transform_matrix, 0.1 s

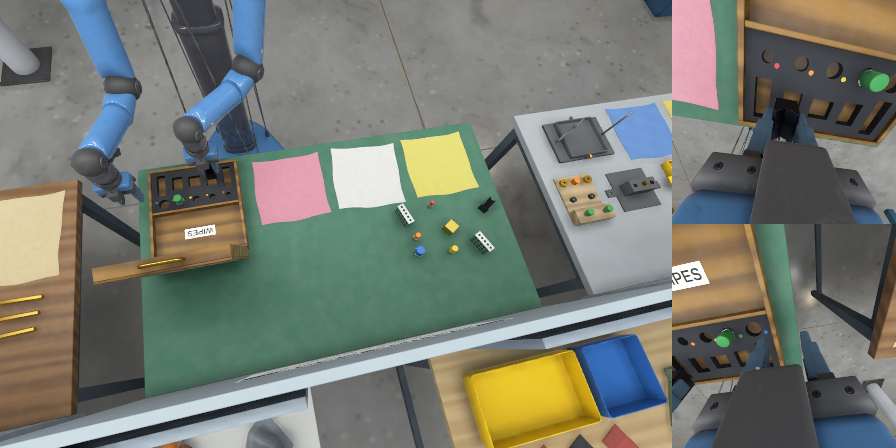R 499 -276 118, 0 0 -100, 2 -100 0, 46. L 421 -34 95, 0 0 -100, 1 -100 0, 32. Base. Camera 1053 193 1166, -32 13 -94, 20 98 7
right matrix: 1.000 0.019 0.003 0.499 0.019 -1.000 -0.003 -0.276 0.003 0.004 -1.000 0.118; gripper: 0.046
left matrix: 1.000 0.012 0.000 0.421 0.012 -1.000 0.004 -0.034 0.000 -0.004 -1.000 0.095; gripper: 0.032
base: 0.000 0.000 0.000

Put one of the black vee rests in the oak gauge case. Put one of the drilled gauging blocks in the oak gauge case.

right matrix: 1.000 0.018 0.003 0.499 0.018 -1.000 -0.005 -0.276 0.003 0.005 -1.000 0.118
left matrix: 1.000 0.012 0.008 0.419 0.012 -1.000 0.002 -0.048 0.008 -0.002 -1.000 0.077; gripper: 0.000
